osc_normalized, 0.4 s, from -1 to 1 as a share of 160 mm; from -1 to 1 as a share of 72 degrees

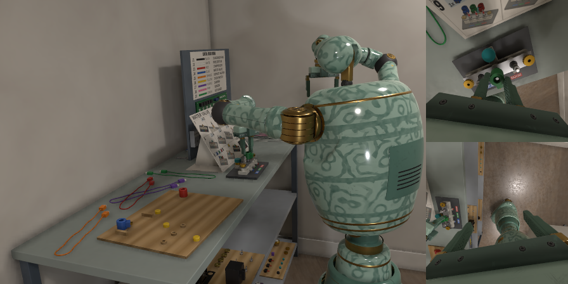R 408 -236 332, 0 0 -100, -57 -82 0, 110. L 563 76 97, 0 -2 -100, 2 -100 2, 31. Base. Camera -746 1047 537, 83 -50 -23, -53 -85 -6

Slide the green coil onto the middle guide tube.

[0.000, 0.000, 0.000, 0.000, 0.000, 0.000, -1.00, 0.000, 0.000, -0.066, 0.000, 0.000, 0.000, 0.99, 0.000, 0.000, 0.000]
